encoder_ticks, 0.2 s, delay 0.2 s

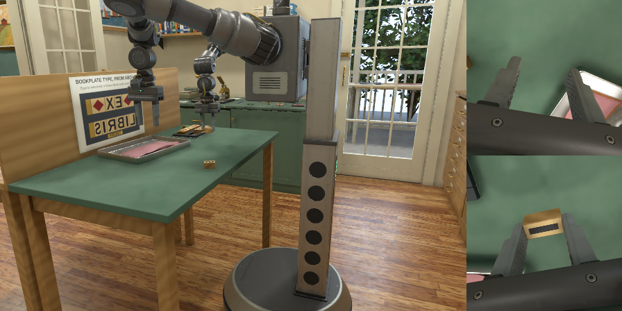R joints 99 20 -121 120 -62 -6 -89, 425 -161 69, 0 0 -100, -100 -9 0, 39. L joints 119 46 -125 126 -68 8 76, 431 319 182, 0 0 -100, 100 1 0, 51. Torso joints 740. Base. Camera -217 1265 384, 33 -90 -28, -94 -34 -1
3177,2276,672,3408,1348,1985,1032,39,3407,2571,628,3487,1273,2144,2917,51,740,0,0,2048

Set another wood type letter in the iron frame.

3184,2355,653,3271,1359,2051,880,37,3406,2571,628,3487,1273,2144,2917,51,740,0,0,2048
